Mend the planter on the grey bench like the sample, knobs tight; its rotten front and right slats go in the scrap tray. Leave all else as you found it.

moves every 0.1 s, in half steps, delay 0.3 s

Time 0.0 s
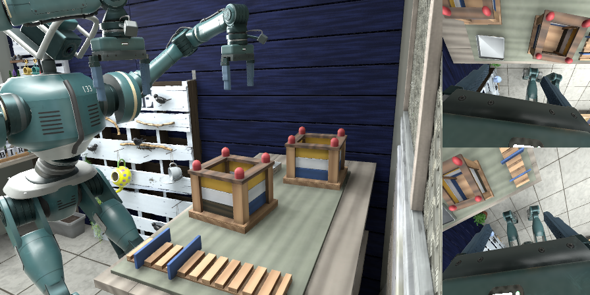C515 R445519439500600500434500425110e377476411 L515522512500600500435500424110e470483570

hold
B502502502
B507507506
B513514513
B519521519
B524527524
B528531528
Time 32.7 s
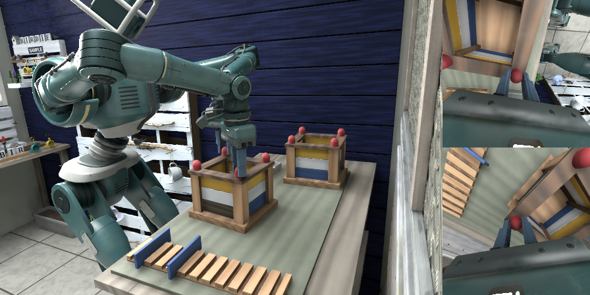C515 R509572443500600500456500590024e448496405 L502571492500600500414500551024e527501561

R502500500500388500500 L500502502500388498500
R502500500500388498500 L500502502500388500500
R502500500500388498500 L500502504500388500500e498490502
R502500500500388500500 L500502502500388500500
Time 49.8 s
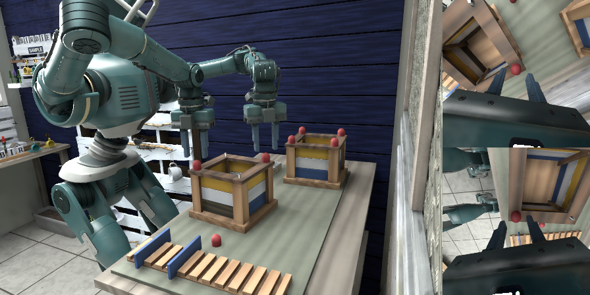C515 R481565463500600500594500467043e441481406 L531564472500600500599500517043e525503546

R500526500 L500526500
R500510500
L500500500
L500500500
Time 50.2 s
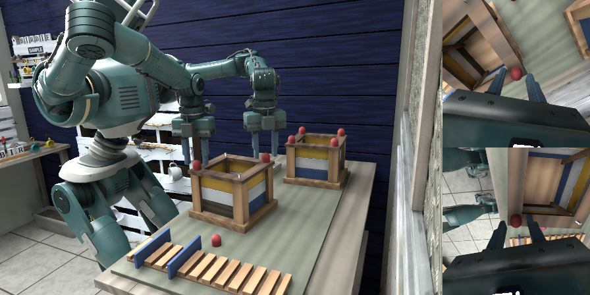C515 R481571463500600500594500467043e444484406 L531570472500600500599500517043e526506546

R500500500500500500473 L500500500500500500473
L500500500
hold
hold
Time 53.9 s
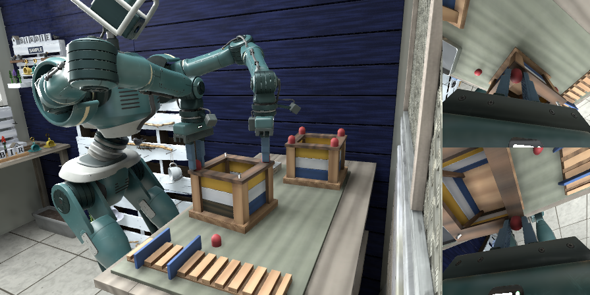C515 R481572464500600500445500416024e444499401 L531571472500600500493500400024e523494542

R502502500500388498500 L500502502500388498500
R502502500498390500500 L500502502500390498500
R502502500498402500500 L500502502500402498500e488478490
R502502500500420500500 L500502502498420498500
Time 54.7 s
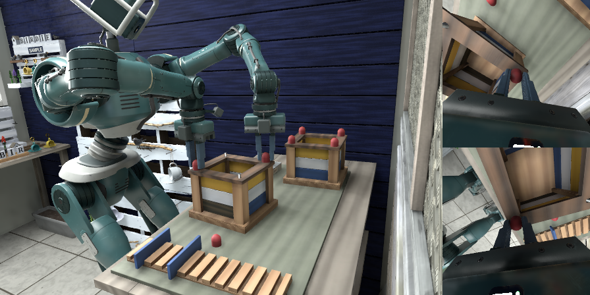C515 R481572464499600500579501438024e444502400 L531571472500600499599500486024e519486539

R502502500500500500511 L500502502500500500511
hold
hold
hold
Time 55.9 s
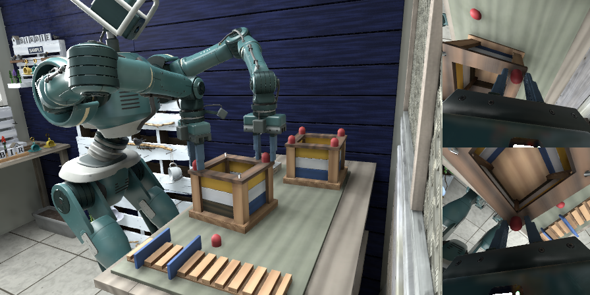C515 R481573463500600500541500409035e444501400 L530571472500600499581500441035e520488541

R500500500502612500500 L500500500502612500500
R500500500502612498500 L500500500502612500500e506516504
R500500500500612500500 L500500500500612502500
R500500500500612500500 L500500500500612502500e506516506
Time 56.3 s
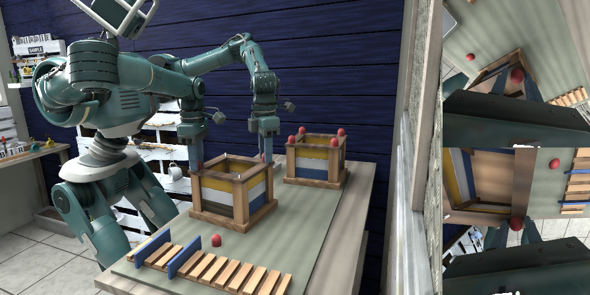C515 R481573463500600500470500405035e444500401 L531571472500600500521500402035e522492542

R500500500500612500500e500488504 L500500500500612500500
R500500500500614500500 L500500500502612500500
R500500500500614500500 L500500500502614500500e504514502
R500500500500612500500 L500500498502612502500
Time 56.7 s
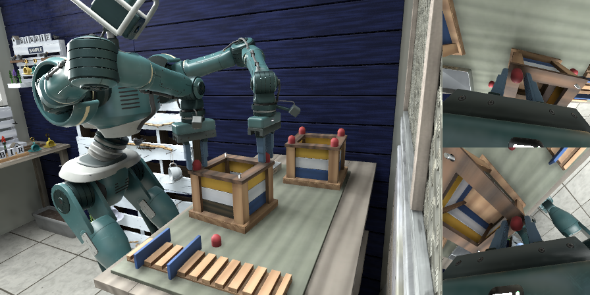C515 R481573463500600500405500467035e444498401 L531571472500600500434500425035e523496543

R500500500500612498500 L500500500500612500500e504512502
R500500500500612498500 L500502500500612500500
R500500500502612500500e500484504 L500500500500612500500e500508502
R500500500502612500500 L500500500502612500500
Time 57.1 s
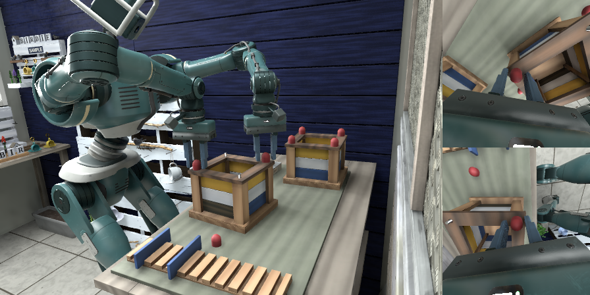C515 R481573463500600500408500539035e444496402 L531571472500600501401500488035e524499544

R500500500500612500500 L500498500502612500500
R500500500500612500500 L500500500502614502500e502510502
R500500500500612500500 L500502500500612502500
R500500500500612500500 L500500500500612500500e502508504
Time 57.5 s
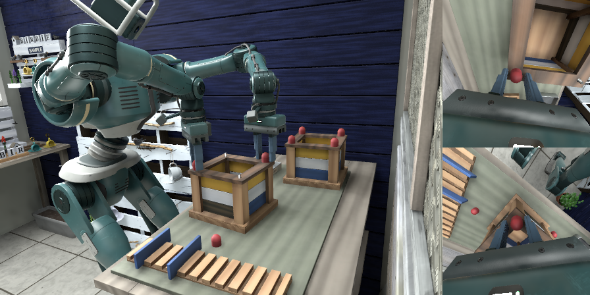C515 R481573463500600500477500597035e444493403 L531571472501600500432500573035e525501545

R500500500500614500500e500482508 L500500500500612500500
R500500500500612500500 L500500498500612500500
R500500500500612500500 L500500500500612500500e502508500
R500500500500612500500 L500500500502612500500
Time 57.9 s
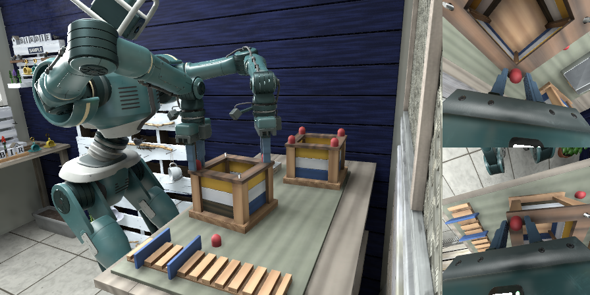C515 R481573463500600500557500582035e444491403 L531571472500600500508500600035e525503545

R500498500500610498500 L500500500502610500500
R500500500500598500500 L498500500500598502500e502508500
R500500500500580500500 L500500500500580502500
R500500500500546500500 L500500500500548500500
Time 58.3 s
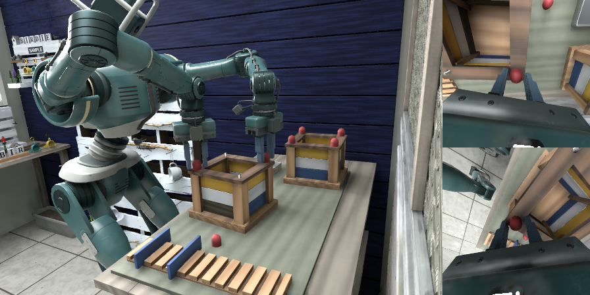C515 R481573463500600500599500513035e444488405 L531571472500600500579500561035e526505546

R498500500500516500500 L500500500
R500498500
hold
L500500500500500500500
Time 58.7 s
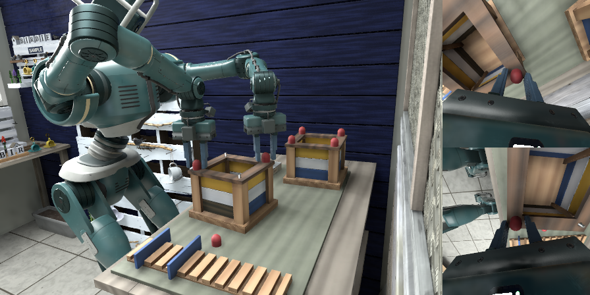C515 R481573463500600500594500466035e444485406 L531571472500600500599500517035e526507546

R500500500500500500481 L500500500500500500481
hold
hold
hold
R502500500500494500500 L498500500500494500500
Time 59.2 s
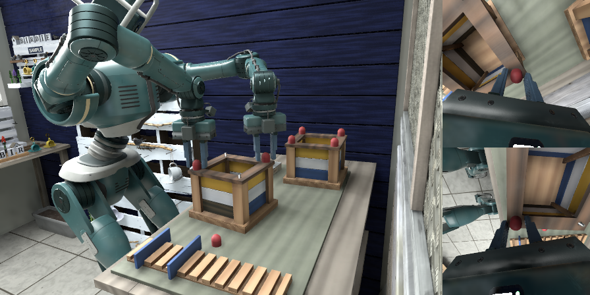C515 R481572463500600500594500466034e444485406 L531571472500600500599500517033e526507546

R502500500500468500500 L498500500500468500500
R502500500500438500500 L498500500500438500500e498490498
R500500500500410500500e498512494 L500500500500410500500
R500500500500394500500 L500500500498394500500
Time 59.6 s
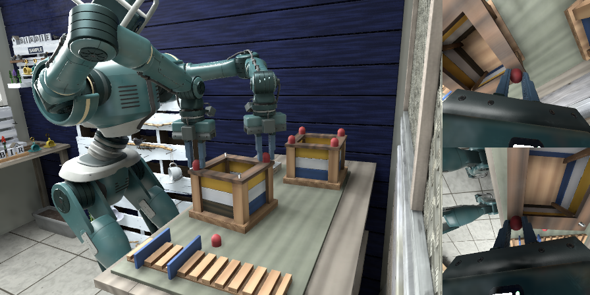C515 R481572463500600500595500468024e444485406 L531571472500600500598500519024e526507546

R500500500500388500500 L500500500498390498500
R500500500500388500500 L500500500500388498500e498490500
R500500500500388500500 L500500500500388500500
R500500500500388500500e500510496 L500500500500386500500e496486498
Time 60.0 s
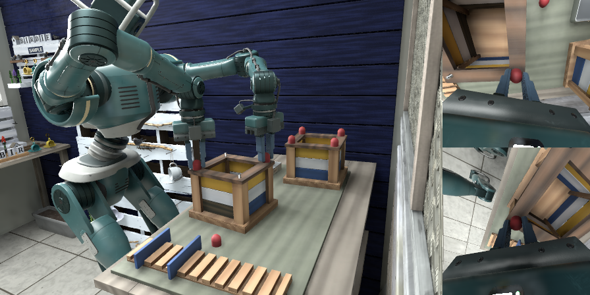C515 R481572463500600500599500517024e444488405 L531571472500600500577500564024e526505546

R500500500500388500500 L500500500500388500500
R500500500498388500500 L500500502498388498500
R500500500498388500500 L500500502498388498500e498488498
R500500500498388500500 L500500502500388500500
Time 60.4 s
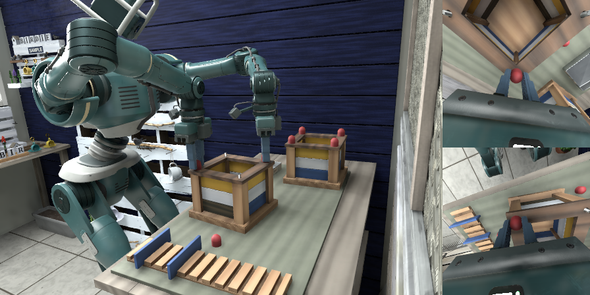C515 R481572464500600500545500589024e444491403 L531571472500600500495500600024e525503545

R500500498498386500500e500508498 L500500502500386500500e496486496
R500502498498386500500 L500500502500386498500
R500502498498388500500 L500500502500388498500
R502502498498388500500e502508498 L500500502498388498500e498488498
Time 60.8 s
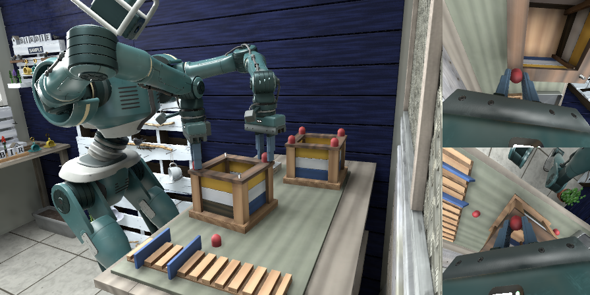C515 R481572464500600500464500593024e444494402 L531571472500600500423500563024e525501545

R502502498498388500500 L500500502498388498500
R502502498498388498500 L500500502500388498500e494480496
R502502498498388498500 L500500502500388500500
R502502498498388498500 L500500502500388500500e494482496
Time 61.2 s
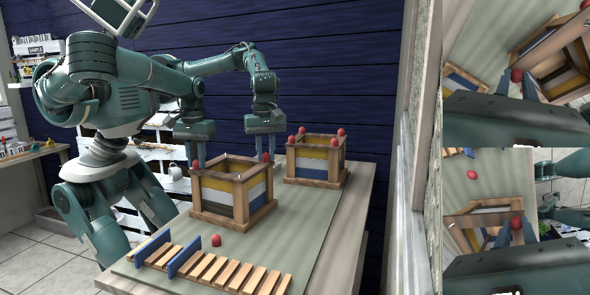C515 R481572464500600501411500545024e444496401 L531571472500600501400500495024e524499544

R502502498500388500500 L500500502500388500500
R502502498500388500500e498504496 L500500502500388498500
R502502500498388498500 L500500502500386498500
R502502500498388498500 L500502502500386500500e492480494
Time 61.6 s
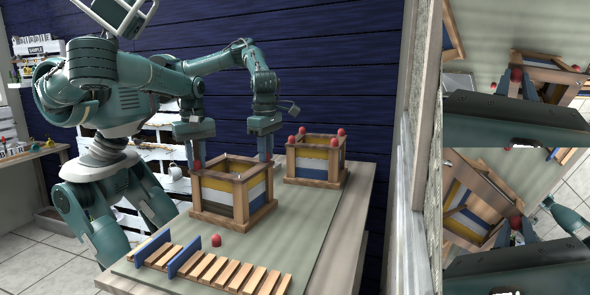C515 R481572464500600500411500455024e444499401 L531571472500600500445500417024e523495543

R502502500500388500500 L500502502500388500500
R502502500500388500500 L500502502500388500500
R502502500500388500500e500504500 L500502502500388498500e490478492
R502502500498388500500 L500502502500390498500
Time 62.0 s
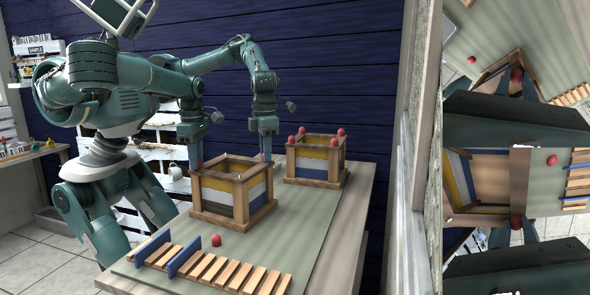C515 R481572464500600500473500404024e444500400 L531571472499600500525500403024e522492542

R502502500498402500500 L500502502500402498500e488478492
R502502500500420500500 L500502502500420498500
R502502500500454500500 L500502502500452498500
R502502500500484500500
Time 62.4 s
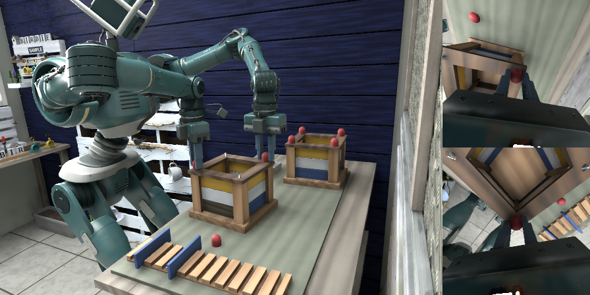C515 R481572464500600500553500415024e444501400 L531571472499600500588500453024e520488540

hold
hold
R502502500500500500510 L500502502500500500510
hold
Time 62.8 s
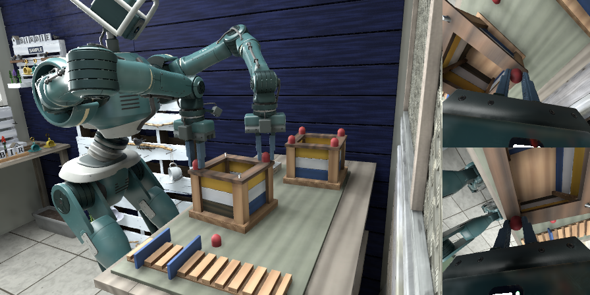C515 R481572464500600500581501441024e444503400 L531571472499600500599501489024e519486539

hold
hold
R500500500500506500500 L500498500500506498500
R500500500500532500500 L500500500500534500500
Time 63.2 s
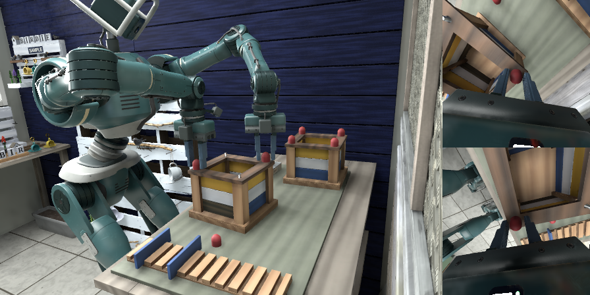C515 R481572463500600500581500441034e444503400 L531571472499600500599501490034e519486539

R500500500500564500500 L500500500500564500500e506508506
R500500500500588500500 L500500500500588500500
R500500500500604500500e500488502 L500500498500604502500
R500500500500612500500 L500502500502612502500
